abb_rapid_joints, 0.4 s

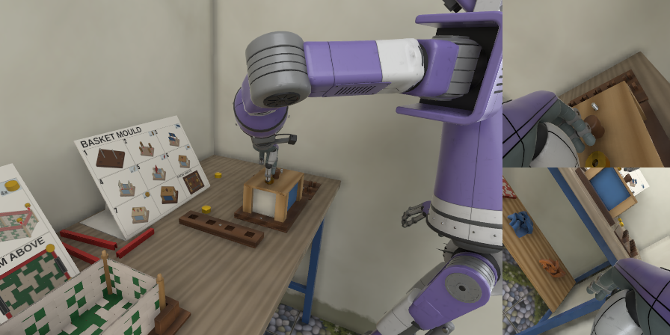R joints -54 19 -4 118 7 -1 -28, 96 -201 769, 31 -18 -93, 80 58 15, 96, tips 15 -12 123, 21 106 124, 4 106 125, -13 107 122. L joints 103 70 -120 111 91 -21 -17, 427 217 953, 7 -7 -100, -63 77 -10, 33, tips 15 -23 124, 24 -71 125, 6 -71 126, -10 -40 66. Torso joints 515. Base. Camera -193 823 1303, 71 -61 -36, -64 -77 4
T_ROB_R: MoveAbsJ [-53.9,18.5,-3.8,118.3,7.1,-0.9,-27.7], vmax, fine, tool0;
T_ROB_R: g_MoveTo 96.0;
T_ROB_R: Set_thumb [15.0,-12.1,123.1];
T_ROB_R: Set_index [21.1,105.7,124.2];
T_ROB_R: Set_middle [4.0,106.4,125.3];
T_ROB_R: Set_ring [-12.5,106.7,121.6];
T_ROB_L: MoveAbsJ [103.4,69.6,-119.8,110.9,90.7,-20.6,-16.5], vmax, fine, tool0;
T_ROB_L: g_MoveTo 33.3;
T_ROB_L: Set_thumb [15.2,-22.7,124.1];
T_ROB_L: Set_index [23.9,-70.8,125.3];
T_ROB_L: Set_middle [6.3,-71.3,125.6];
T_ROB_L: Set_ring [-10.1,-40.4,65.9];
Set_torso [515.2];
Set_base [0.0,0.0,0.0];

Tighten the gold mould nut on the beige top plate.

T_ROB_R: Set_thumb [14.9,-12.0,123.1];
T_ROB_R: Set_index [21.1,105.6,124.3];
T_ROB_R: Set_ring [-12.6,106.7,121.6];
T_ROB_L: MoveAbsJ [92.7,71.6,-109.0,120.3,39.3,-31.5,46.2], vmax, fine, tool0;
T_ROB_L: g_MoveTo 33.6;
T_ROB_L: Set_thumb [14.4,-22.2,124.1];
T_ROB_L: Set_index [23.9,-70.3,125.2];
T_ROB_L: Set_middle [6.3,-70.5,125.5];
T_ROB_L: Set_ring [-10.2,-40.9,65.5];
Set_base [0.1,0.0,0.0];
